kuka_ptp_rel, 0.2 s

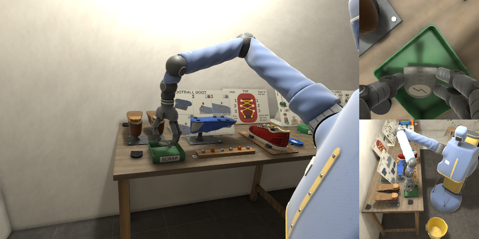R joints 128 33 -121 113 -69 23 -18, 712 -167 868, 4 0 -100, -100 -6 -4, 48, tips 0 -35 176, 15 36 178, -15 36 178. Torso joints 447. Base. Camera 273 539 1235, 44 -85 -30, -88 -47 5

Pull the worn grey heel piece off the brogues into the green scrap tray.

PTP_REL {A1 -0.15, A2 -0.15, A3 0.02, A4 -0.20, A5 0.03, A6 -0.03, A7 -0.03}
GRIP(33.2)
